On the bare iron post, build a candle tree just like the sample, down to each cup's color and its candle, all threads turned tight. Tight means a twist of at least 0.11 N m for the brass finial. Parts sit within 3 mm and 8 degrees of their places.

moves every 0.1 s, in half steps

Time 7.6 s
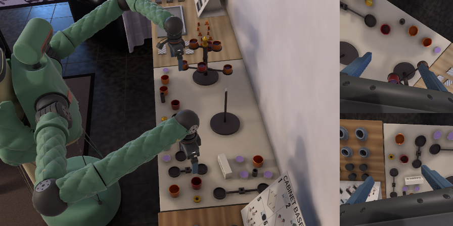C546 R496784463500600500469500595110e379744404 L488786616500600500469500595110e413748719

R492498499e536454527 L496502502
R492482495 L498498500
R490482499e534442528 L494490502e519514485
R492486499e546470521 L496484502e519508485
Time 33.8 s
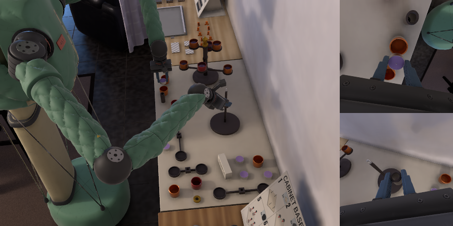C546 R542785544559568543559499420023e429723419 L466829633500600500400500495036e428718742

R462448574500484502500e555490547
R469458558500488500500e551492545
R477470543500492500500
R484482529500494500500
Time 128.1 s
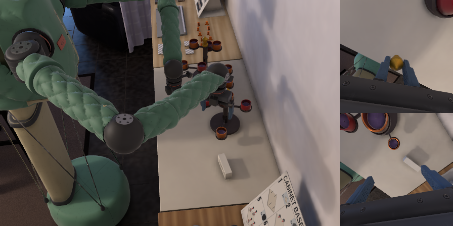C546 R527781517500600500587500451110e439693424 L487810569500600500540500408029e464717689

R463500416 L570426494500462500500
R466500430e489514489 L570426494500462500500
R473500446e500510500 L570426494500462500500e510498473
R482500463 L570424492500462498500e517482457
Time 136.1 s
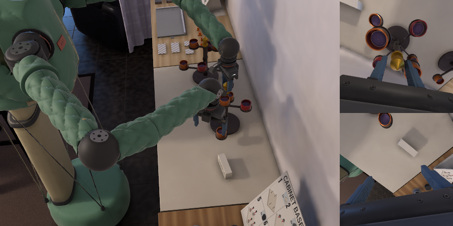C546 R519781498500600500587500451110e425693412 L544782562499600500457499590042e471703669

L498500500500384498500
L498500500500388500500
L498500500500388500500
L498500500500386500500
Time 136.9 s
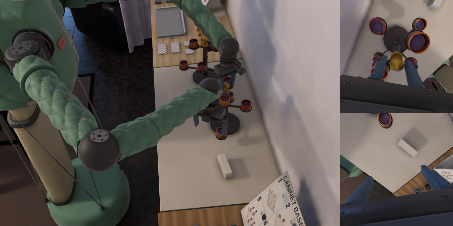C546 R519781498500600500587500451110e425693412 L544782562500600500408500461042e471704669

L498500500500386500500
L498498500500386500500
L496500502500386500500
L496500500500386500500
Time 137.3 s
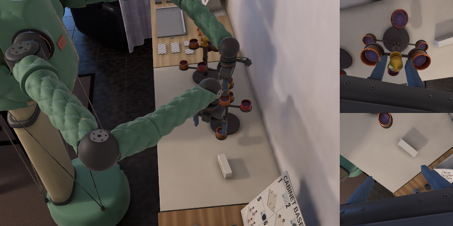C546 R519781498500600500587500451110e425693412 L544782562500600500465500407042e471704669

L498500500500386500500
L498500500502386500500
L498500500502388500500
L498500500500388498500
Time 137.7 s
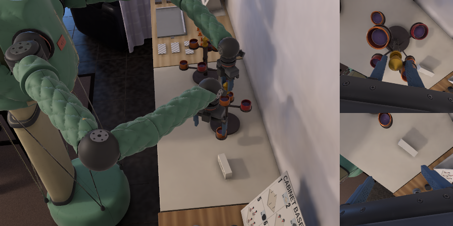C546 R519781498500600500587500451110e425693412 L544782562500600500552501415042e471704669

L498500502500386498500
L498500502500388500500
L498500500500386500500
L498500500500392500460e507526449
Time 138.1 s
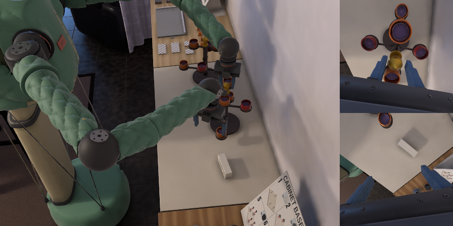C546 R519781498500600500587500451110e425693412 L544782562500600500598500480042e471705669

L498500500500420500460
L498498500500452500460
L500500500500478500471
L500500500
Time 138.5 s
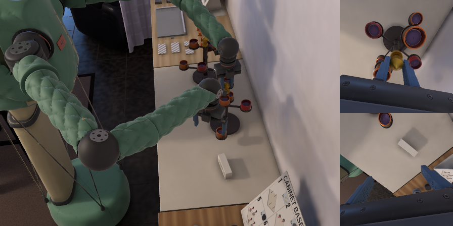C546 R519781498500600500587500451110e425693412 L543782562500600500598500520029e471705669

hold
hold
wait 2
L500500500500544500500
L500500500500590500500
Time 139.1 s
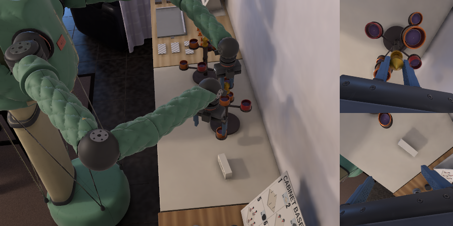C546 R519781498500600500587500451110e425693412 L543782562500600501599500512029e471705669

L500500500498614500500
L500500500498616500500
L502500500500614500500
L502500500500614500500
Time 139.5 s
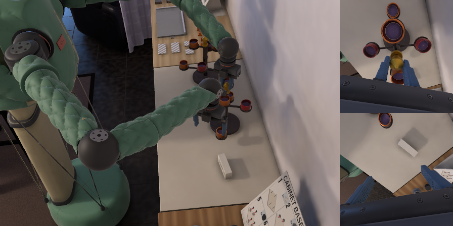C546 R519781498500600500587500451110e425693412 L543782562500600500577500437029e471705669

L502500500500614500500
L502500500500616500500
L502500500500618498500
L502500500498618498500
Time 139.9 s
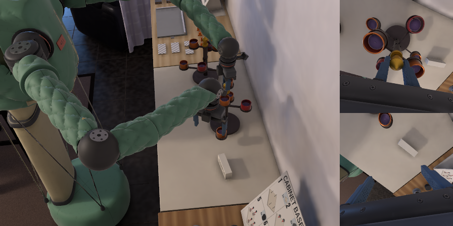C546 R519781498500600500587500451110e425693412 L543782562499600501507501400029e471704669

L502500500498614498500
L502500498498614498500
L502500498498614498500
L502500498498614500500
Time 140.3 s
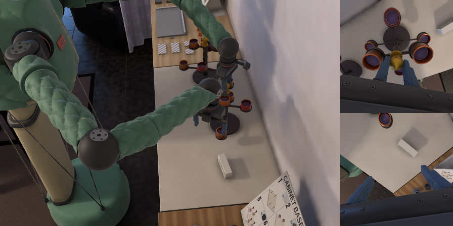C546 R519781498500600500587500451110e425693412 L543782562500600501434500425029e471704669

L502500498498618500500
L502498498498616500500
L502498498498614500500
L502498498498614500500
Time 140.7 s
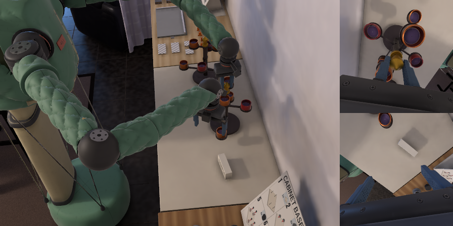C546 R519781498500600500587500451110e425693412 L544782562499600501400499497029e471704669

L500498498498618500500
L500498498498618500500e505522456
L500498498498614500500
L500498498500616500500
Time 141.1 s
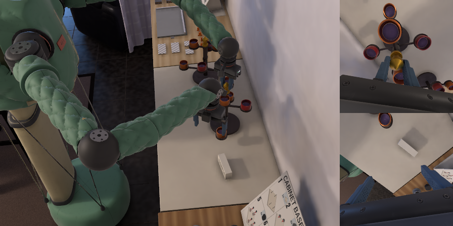C546 R519781498500600500587500451110e425693412 L544782562500600500429500571029e471703669

L500498498500616500500
L500498498500616500500
L500498498500616500500
L500498498498616500500
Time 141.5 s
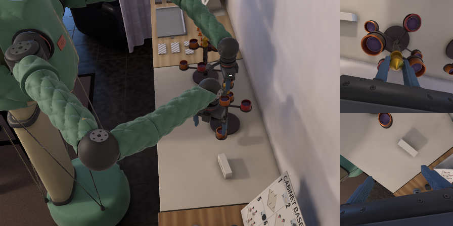C546 R519781498500600500587500451110e425693412 L544782562500600500492499600029e471703669

L500498498498618500500
L500498498500612500513
L500498498500586500500
L500498500498552500500
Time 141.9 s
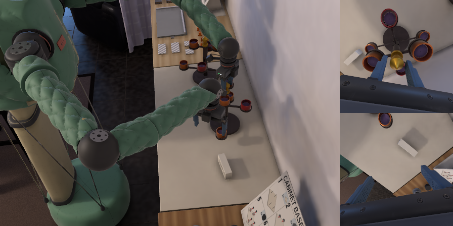C546 R519781498500600500587500451110e425693412 L544782562500600501569500572042e471703668

L498500502498524500500
hold
hold
hold
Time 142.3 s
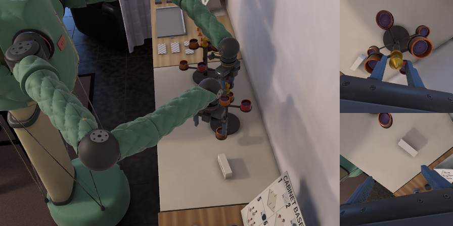C546 R519781498500600500587500451110e425693412 L544782562500600500576500565042e471703669

hold
hold
L498500500500456500500
L498500500500410500500
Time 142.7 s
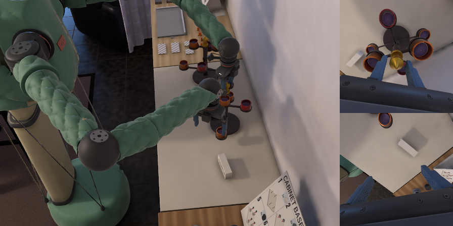C546 R519781498500600500587500451110e425693412 L544782562500600500561500579042e471703669

L498500502500388500500
L496500502500388500500e509524449
L496500502502388500500
L498498500502388498500
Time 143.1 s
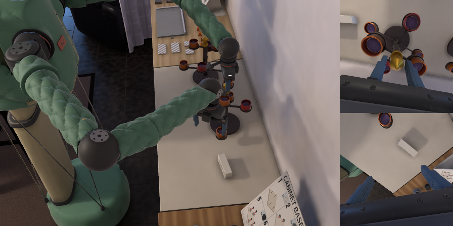C546 R519781498500600500587500451110e425693412 L544782562500600500486500599042e471702669

L498498500500386498500
L498500500500386500500
L498500500500386500500
L498500500500386500500
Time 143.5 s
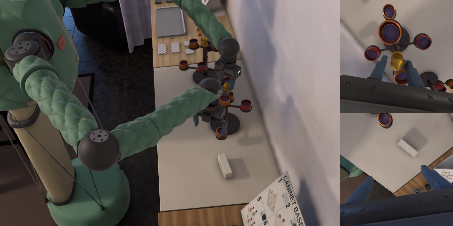C546 R519781498500600500587500451110e425693412 L544782562500600500418499557042e471702668

L498498502500388498500
L498500502500388498500
L498500500500388500500
L498500500500386500500
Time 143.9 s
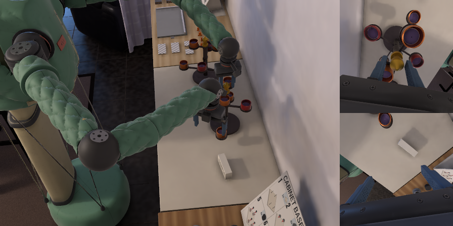C546 R519781498500600500587500451110e425693412 L544782562500600500400500490042e471703669

L498500500500388500500
L498500500500386498500
L498500502500386498500
L498500500500386500500
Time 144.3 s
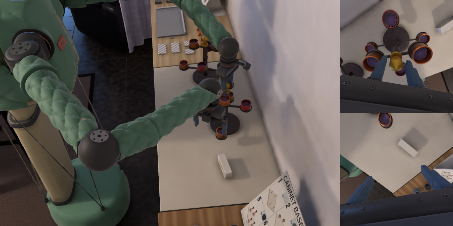C546 R519781498500600500587500451110e425693412 L544782562500600500446500416042e471704669

L498500500500386500500
L498500500500386500500
L498500502500388500500
L498500502500386500500e507526451
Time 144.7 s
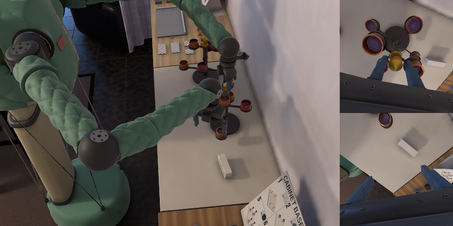C546 R519781498500600500587500451110e425693412 L544782562500600500515500401042e471705669

L496500500500388500500
L498498500500388500500
L498500500502386500500
L498500500502386500500
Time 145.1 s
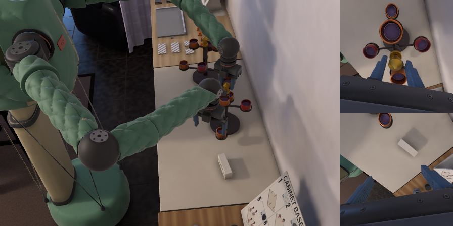C546 R519781498500600500587500451110e425693412 L544782562500600500587500451042e471704669

L498500500500388500500
L498500502500392500460
L498500502500418500460
L496500500500450500460
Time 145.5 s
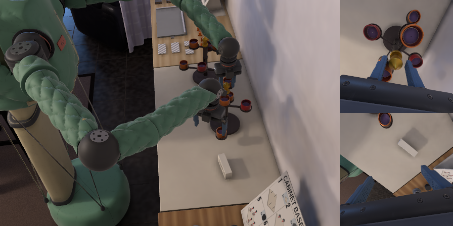C546 R519781498500600500587500451110e425693412 L544782562500600500599500512042e471705669

L498500500500478500500
L498500500500492500500
L498500500500498500466
L500500500500500498500
